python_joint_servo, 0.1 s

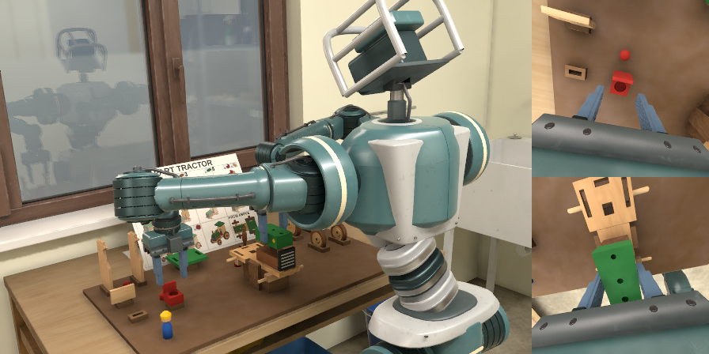R joints 97 -5 -96 96 96 -82 99, 325 113 160, 0 1 -100, 1 -100 -1, 49. L joints 101 72 -116 109 88 -74 37, 407 364 93, 0 0 -100, 1 -100 0, 53. Torso joints 353. Base. Camera -710 852 640, 79 -55 -25, -58 -81 -4
right.servo_j([1.700, -0.079, -1.682, 1.676, 1.682, -1.432, 1.735])
right.gripper.move(0.049)
left.servo_j([1.766, 1.263, -2.021, 1.903, 1.539, -1.298, 0.638])
left.gripper.move(0.053)
torso.move(0.353)
base.move(0.000, 0.000, 0.000)

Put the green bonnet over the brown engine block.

right.servo_j([1.692, -0.080, -1.690, 1.676, 1.673, -1.426, 1.736])
right.gripper.move(0.038)
